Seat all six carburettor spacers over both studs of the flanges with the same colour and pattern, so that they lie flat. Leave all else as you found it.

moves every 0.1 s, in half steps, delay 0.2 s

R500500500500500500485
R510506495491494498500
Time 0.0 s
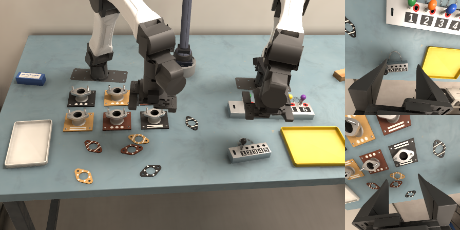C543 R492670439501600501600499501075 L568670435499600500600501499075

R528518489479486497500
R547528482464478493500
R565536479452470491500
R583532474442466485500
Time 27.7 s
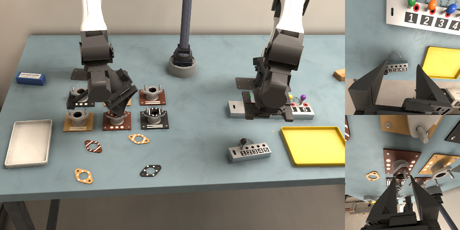C543 R466685446547585522455502589039 L568670435499600500600501499075

hold
hold
R496484489496502502500
R494440482493506505500
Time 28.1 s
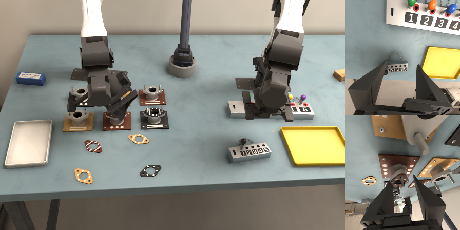C543 R466689448547585525454499589053 L568670435499600500600501499075

R492412467495516506500
R487402444495528509500
R484412423494542510508
R480440412494552510500
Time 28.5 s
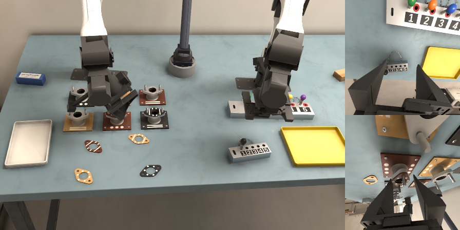C543 R466688447547585525455499589053 L568670435499600500600501499075

R476470408497558510500
R474494404499562507500
R472510397498562506500
R469514392495562503500
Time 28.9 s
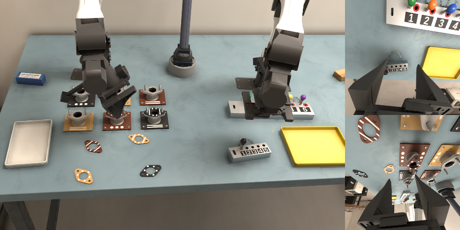C543 R465675435548587510470505595061 L568670435499600500600501499075

R470514387493562502500
R471512386492560501500
R473512387490558499500
R472514392490558499500
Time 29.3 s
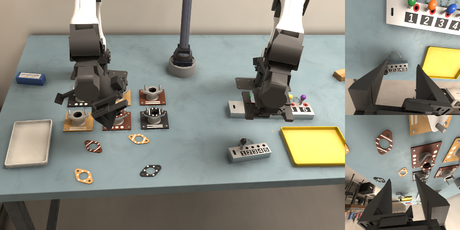C543 R462676425548588500493504600061 L568670435499600500600501499075

R472514394491558498500
R468512396491558495500
R466512395491558495500
R465512394490558494500
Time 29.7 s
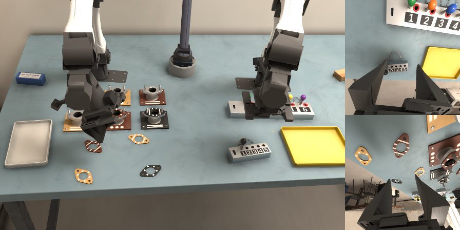C543 R459678413547587487516506599061 L568670435499600500600501499075

R463512395491556492500
R462514397491556492500
R461514404491552492500
R462516412491546492500
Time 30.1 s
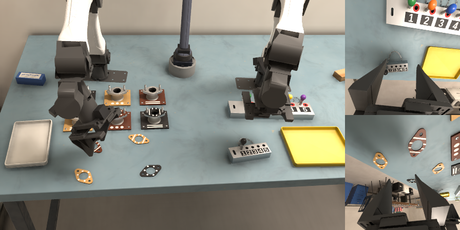C543 R455680402545586475537508593061 L568670435499600500600501499075

R464520425494538495500
R468522439
R475524452
R483524464499510502500
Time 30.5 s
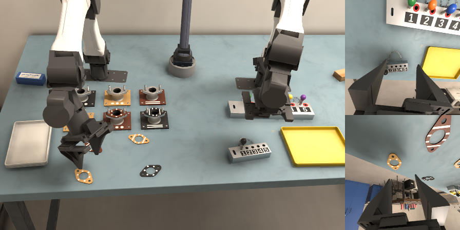C543 R451682393542584466553508585061 L568670435499600500600501499075

R488520474499504502500
R490514478
hold
hold
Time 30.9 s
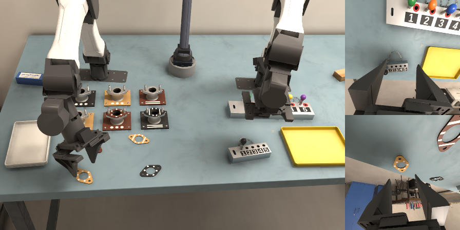C543 R449686389541583463559507580061 L568670435499600500600501499075

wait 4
R495500493497508497500
R496502502500514494500
R497514497501516493500
R495530493505514494500
